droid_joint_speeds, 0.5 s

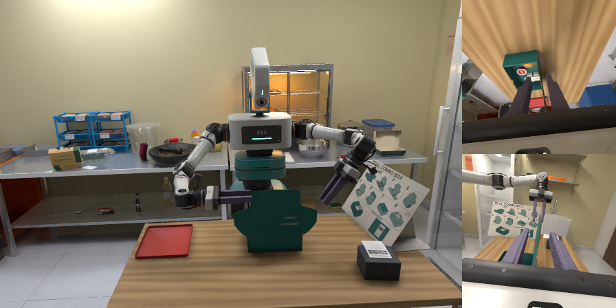R joints 56 32 -44 53 142 -80 93, 589 -107 257, 3 100 1, 100 -3 -2, 46. L joints 91 36 -81 55 117 -88 -72, 595 194 231, -2 -55 -83, 100 -3 0, 33. Torso joints 392. Base. Camera 1769 -197 768, -96 2 -27, 3 100 -3

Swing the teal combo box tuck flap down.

[0.00, -0.03, -0.02, 0.02, -0.01, 0.05, 0.01, 1.00, 0.00, 0.00, 0.00, 0.00, 0.00, 0.00, -0.01, 0.74, 0.002, 0.000, 0.000, 0.000]
